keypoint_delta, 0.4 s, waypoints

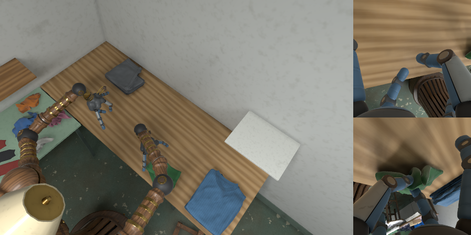R -52 1619 591, 34 89 -30, 69 -46 -57, 2, tips 0 -9 179, 115 0 177, -9 13 180, -123 0 174. L -408 1490 882, 42 91 2, 90 -42 5, 30, tips 0 25 179, 144 0 160, 0 -25 179, -146 0 158. Base. Camera 2520, 5 87 49, 100 -6 0

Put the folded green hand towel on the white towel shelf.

R474529534516491489508493495t500515491i500500500m508475485r494500496 L499501500505497501497501500t500500500i503500497m500499500r500500500 B500500500
